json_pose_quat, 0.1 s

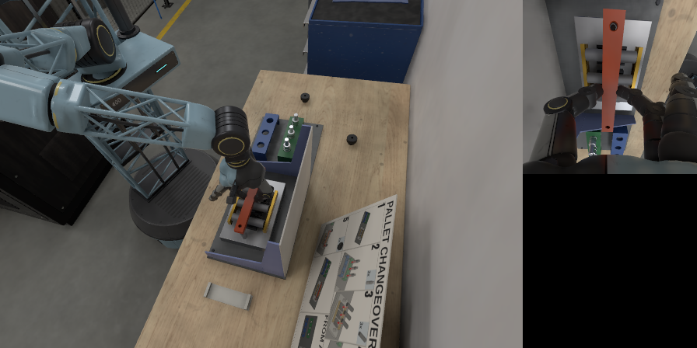R 723 -43 114, 1 0 -100, -93 -36 -1, 19, tips 0 -23 175, 30 108 170, 0 20 177, -30 100 175. Camera 1067 -304 849, -41 38 -83, 79 61 -11
{"arm": {"position": [0.723, -0.043, 0.114], "rotation": [0.006, -0.823, 0.568, -0.005], "gripper": 0.019, "thumb": [0.000, -0.023, 0.175], "index": [0.030, 0.108, 0.170], "middle": [0.000, 0.020, 0.177], "ring": [-0.030, 0.100, 0.175]}}

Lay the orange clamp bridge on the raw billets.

{"arm": {"position": [0.723, -0.043, 0.111], "rotation": [0.006, -0.823, 0.567, -0.005], "gripper": 0.005, "thumb": [0.000, -0.002, 0.166], "index": [0.030, 0.109, 0.170], "middle": [0.000, -0.011, 0.161]}}
